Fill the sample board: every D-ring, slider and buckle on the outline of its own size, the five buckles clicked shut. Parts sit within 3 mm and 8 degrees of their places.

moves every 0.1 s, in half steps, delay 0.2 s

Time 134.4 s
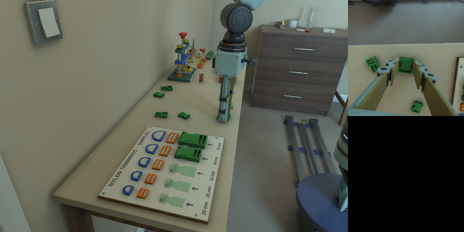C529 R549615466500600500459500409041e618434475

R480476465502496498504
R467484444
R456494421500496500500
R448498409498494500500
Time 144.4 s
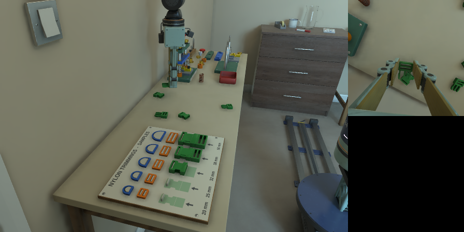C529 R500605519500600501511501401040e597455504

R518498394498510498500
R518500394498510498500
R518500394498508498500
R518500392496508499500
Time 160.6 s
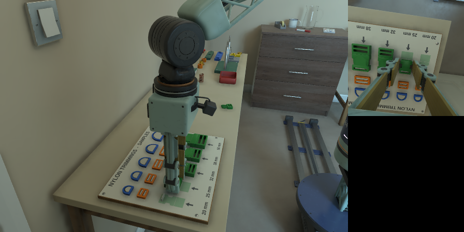C529 R503614373501600500473500404040e596476422

hold
R500484500
R500470500
R499462506
R499470516500498500504
R498478537
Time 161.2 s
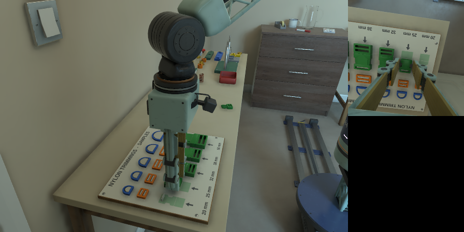C529 R503611373501600500473500404040e597475423

R495486560500498500500
R491496584500496500500
R490498598500496500500
R490498604500496500500
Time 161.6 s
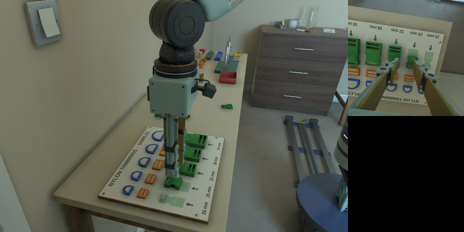C529 R502606380500600500474500403044e598470427

R490500606502496498500
R489498609502496500500
R490500606502496500500
R490500606502496500500
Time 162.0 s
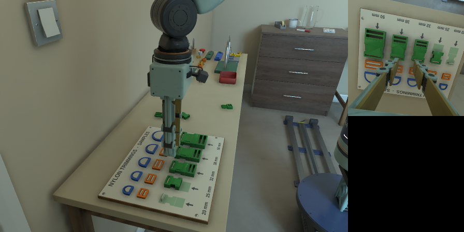C529 R500606402500600499478499403044e597464440

R488500605502496500500
R490500606504496499500
R490500606504496499500
R490500606502494500500
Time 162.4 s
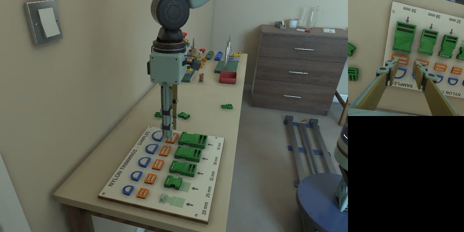C529 R498606424500600498481499402044e595461453

R490502606
R492504604502496502500
R490508598
R492510586
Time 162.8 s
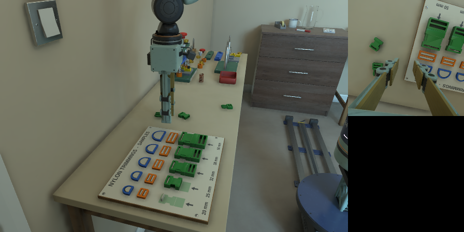C529 R496606447500600499484499401044e594459465

R494514567502498500500
R495514544
R498512527
R499506513
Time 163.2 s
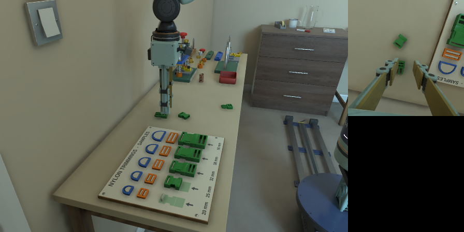C529 R494608465500600498486498401044e593459475

hold
hold
hold
R500514498
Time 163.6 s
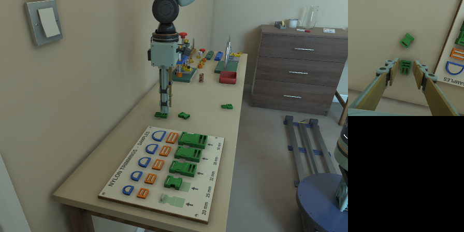C529 R494609469500600499486499401044e592460477

R500526498
R500532498
R500524500
R500516500
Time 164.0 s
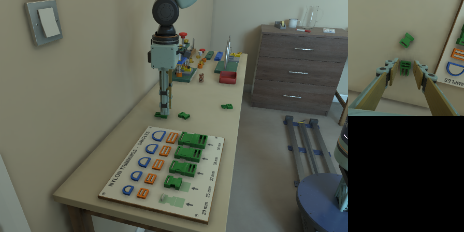C529 R493612469500600500486500401044e591461477

R500510500
R500504500
hold
R500500500500502500481
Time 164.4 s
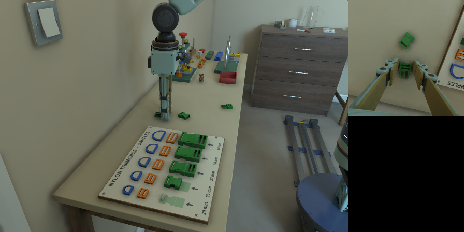C529 R494616468500600500486500401044e589463476

hold
hold
hold
hold
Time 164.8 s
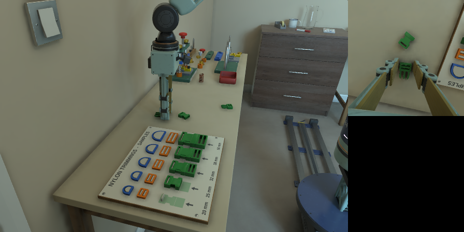C529 R494616468500600500485500401040e589463476

hold
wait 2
R500480500
R500460498
R503452493
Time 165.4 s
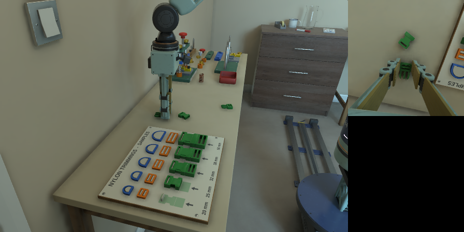C529 R494616468500600500485500401033e589463476

R504462483
R510476461
R515484437502502500500
R520492414502504500500
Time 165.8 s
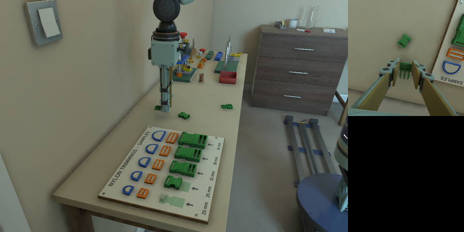C529 R494607466500600499485499401033e593459476

R525496398
R527500390498504498500
R527500388498504498500
R527500388498504498500
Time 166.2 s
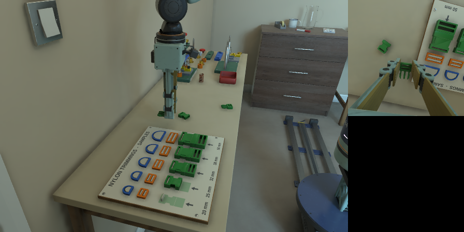C529 R499606447500600501483501401033e596456466

R527500390498504500500
R527502390498504500500
R527500390498504498500
R525500390498504498500
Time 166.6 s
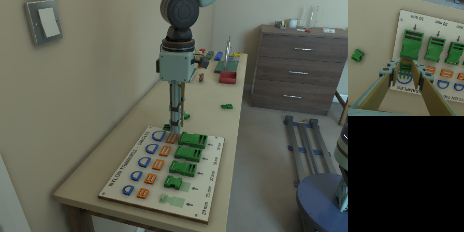C529 R505606424500600501480501402033e599456453

R527500390496504499500
R527500388496504501500
R527500390496504501500
R526504392498504498500
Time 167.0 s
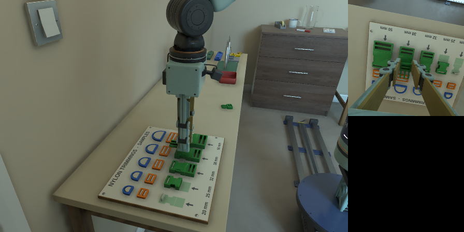C529 R511606400500600501477501403033e602458440

R525506398498504498500
R522512411
R517512429
R510512453
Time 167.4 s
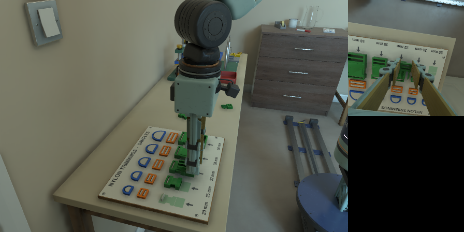C529 R516607378501600501474501404033e605461427

R506510472
R504506489
hold
hold
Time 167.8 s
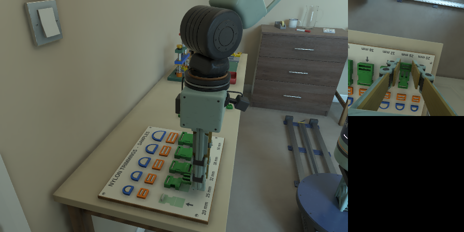C529 R518609369500600500474500403033e606464420

hold
R500510500
R500520500
R498524500
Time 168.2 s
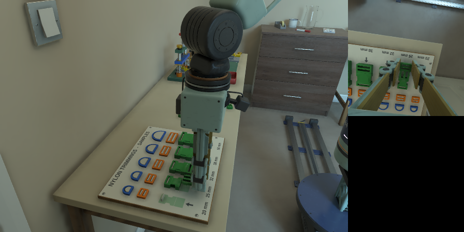C529 R519609369500600499474500403033e606464421

R498516500
R496508501
R494506501
R484502503
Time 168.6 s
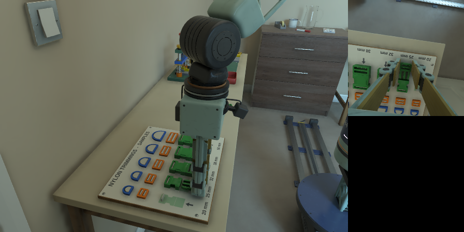C529 R518613369501600500474500403033e605466420

R477500507
R473502508500502500500
R473502508
R477500507
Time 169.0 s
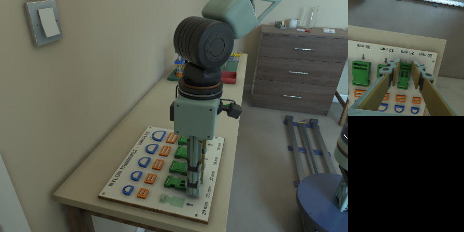C529 R515614370501600500474500403033e603468420

R482500504
R488500503
R488502503
hold
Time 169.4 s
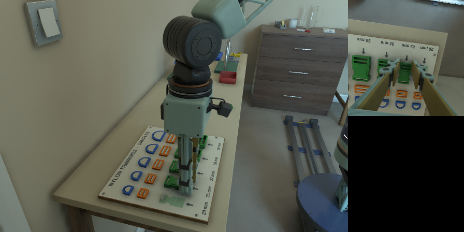C529 R511613371502600500473500404033e600471421

hold
R496502501
R500502498
R504500499
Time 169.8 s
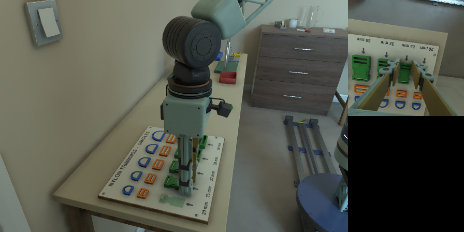C529 R511614371502600499473500404033e600472421

R504500499
R504500499
hold
hold
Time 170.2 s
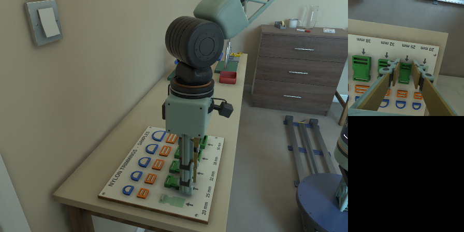C529 R511614371500600499473500404033e600471421

R500500500500500500510
R498500500500500500507
hold
hold
hold
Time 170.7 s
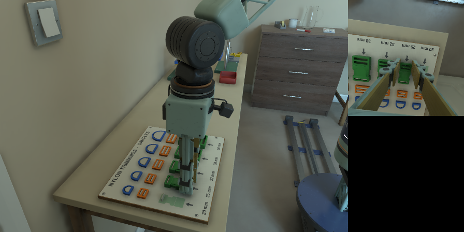C529 R511614371500600500473500404034e601471421

hold
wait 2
R500484500
R500470500
R501464506
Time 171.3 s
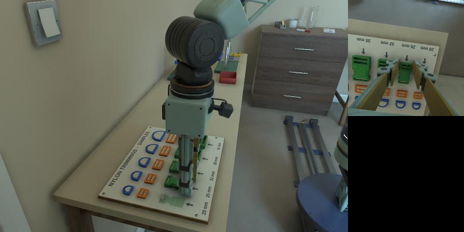C529 R511614371500600500473500404040e601471421

R501472516500502500500
R500482539500506500500
R499486562500508498500
R500492584500510498500
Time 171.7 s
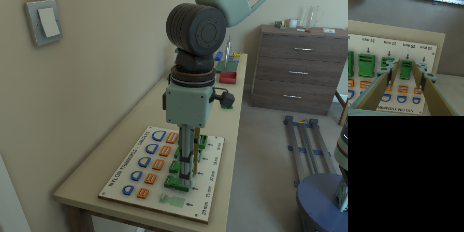C529 R511607372500600500473500404040e602467423

R501498600500512500500
R501500608500514500500
R501500608502514500500
R500500606502514498500
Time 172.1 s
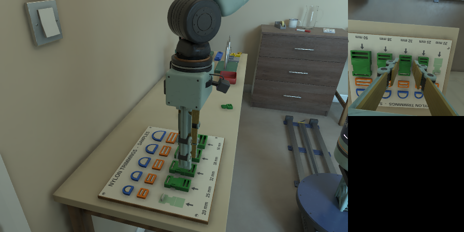C529 R511606389500600499466499406040e603460432

R500500606502514498500
R501500608504514499500
R502500606504514499500
R500498606504516499500
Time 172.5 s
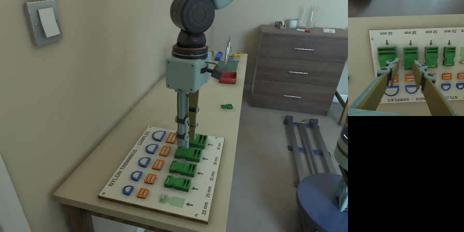C529 R511606411500600498456498410040e603454446

R501500608502516500500
R501500608502514500500
R501498608504512499500
R500504604504512499500
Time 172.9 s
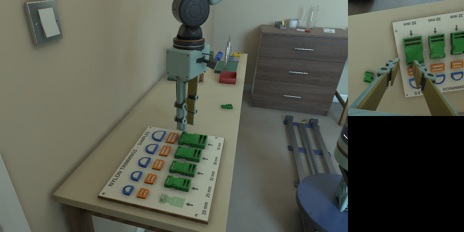C529 R511606434500600499446499416040e603450458

R501508600504512499500
R501514588502508500500
R501516569502504500500
R501514545
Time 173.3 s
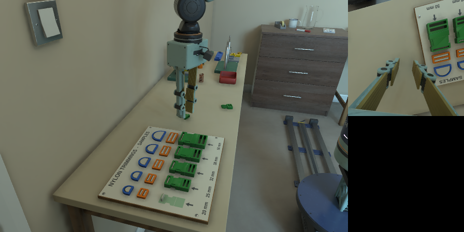C529 R511606456500600499439499421040e603448470

R502510526
R500506510
hold
hold
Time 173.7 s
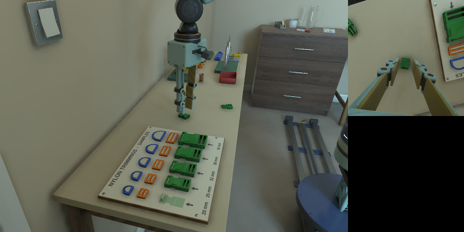C529 R512609467500600499437499422040e602449476

hold
R498512498
R498524498
R498532498
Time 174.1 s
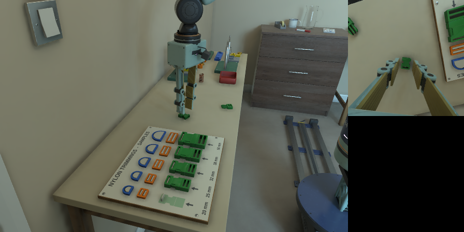C529 R512610468500600500437500422040e602449476

R500524500
R500516500
R500510500
hold
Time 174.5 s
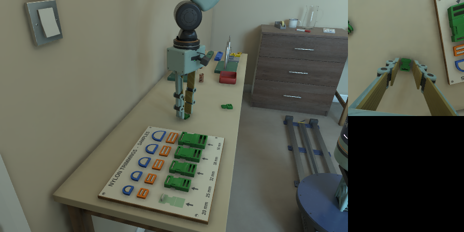C529 R511615467500600500437500422040e599452476

R500502500
R500500500500500500484
hold
hold
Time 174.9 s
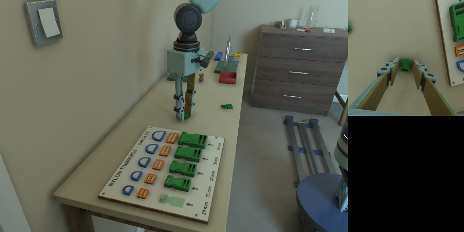C529 R511616467500600500437500422040e598452476

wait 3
R500500500500500500493
hold
hold
R500480500
R500460500
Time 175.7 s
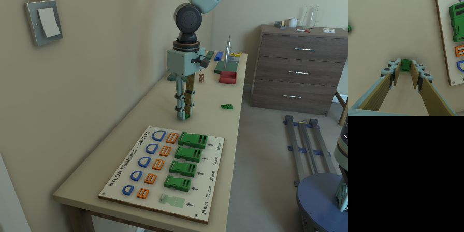C529 R511616467500600500437500422029e598452476

R501452494
R499462484500498500500
R496474462502494498500
R493484438502492498500
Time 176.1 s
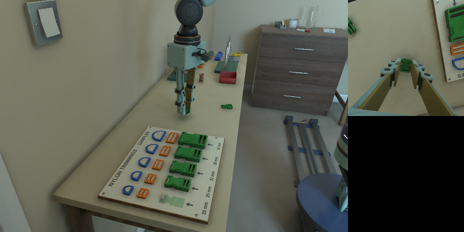C529 R511610467499600500437499422029e601449476

R490494414500490500500
R489498402500488500500
R488500396498488500500
R485502393498488500500
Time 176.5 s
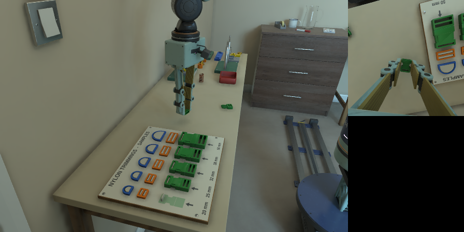C529 R510606455500600500442501419029e602449469

R487500392496488501500
R487500392497488503500
R487500394498488502500
R487500394498486500500
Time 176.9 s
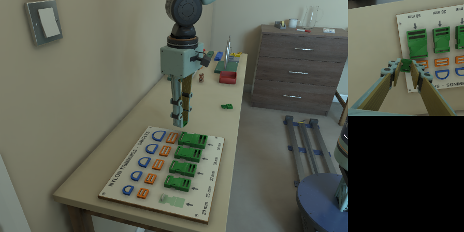C529 R507606433501600501449501414029e600454456

R487502392498486500500
R487502392496488501500
R487500394497488503500
R487502394496488501500
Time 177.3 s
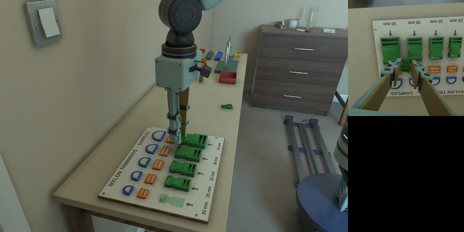C529 R505606410501600501458502409029e599460443

R489500394496488501500
R487502394498488500500
R485504395498488502500
R487508401497490503500
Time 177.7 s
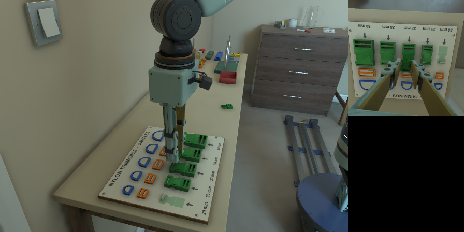C529 R502605388501600501466501406029e597468431

R490512416497494503500
R492514432496496501500
R494514454
R496510472
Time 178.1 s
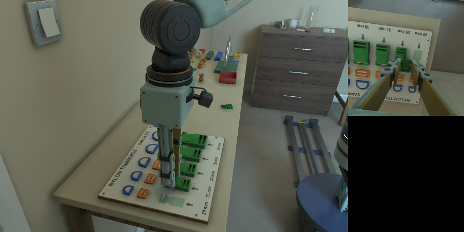C529 R500607367501600501473501404029e596479419

hold
R500500498
R500500502
hold
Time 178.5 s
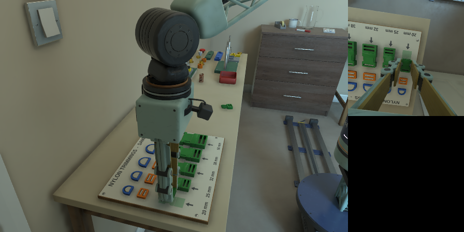C529 R499609360501600500473500404029e595484415

hold
R500506500
R500512500
R500518500
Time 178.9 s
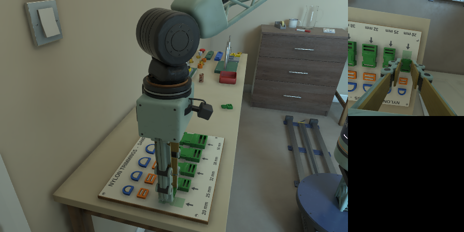C529 R499609360500600499473500404029e595483416

R500518500
R500516500
R500514500
hold
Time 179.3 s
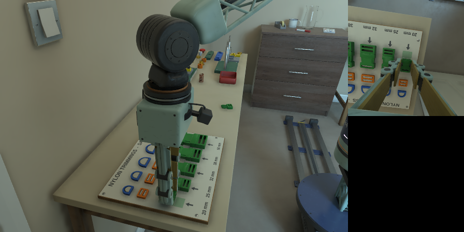C529 R499612360501600500473500404029e594485415

R500504500500500500510
R500502500500500500506
hold
hold
